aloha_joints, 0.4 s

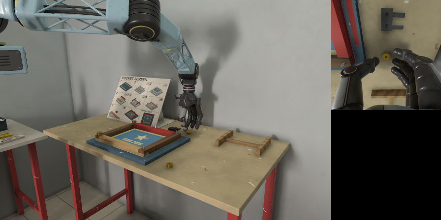R joints 30 91 62 72 99 -63 -160, 855 12 50, -1 0 -100, 94 33 -1, 34, tips 0 -29 176, 30 27 178, 0 28 179, -30 27 178. Torso joints 777. Camera 168 -948 433, 48 84 -25, 86 -50 -2
[0.526, 1.582, 1.074, 1.250, 1.731, -1.102, -2.787, 0.22, 0.000, -0.029, 0.176, 0.030, 0.027, 0.178, 0.000, 0.028, 0.179, -0.030, 0.027, 0.178, 0.777]

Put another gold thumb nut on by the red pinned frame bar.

[0.523, 1.587, 1.069, 1.247, 1.726, -1.098, -2.782, 0.22, 0.000, -0.030, 0.175, 0.030, 0.027, 0.178, 0.000, 0.028, 0.178, -0.030, 0.027, 0.178, 0.777]
